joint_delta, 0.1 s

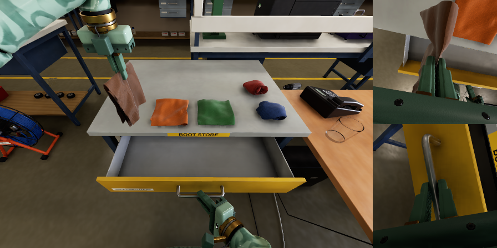R joints -4 37 -55 127 -31 -39 -10, 330 -51 718, 74 53 -43, 50 0 87, 12. L joints 110 31 -75 80 145 -139 102, 583 192 1040, 3 0 -100, -1 -100 0, 3. Torso joints 230. Base. Head 0 49. Camera 193 0 1261, 66 0 -75, 0 -100 0

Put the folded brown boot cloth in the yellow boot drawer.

R484505504508482505506488 L501500499501500500501497 B500500500 E500500
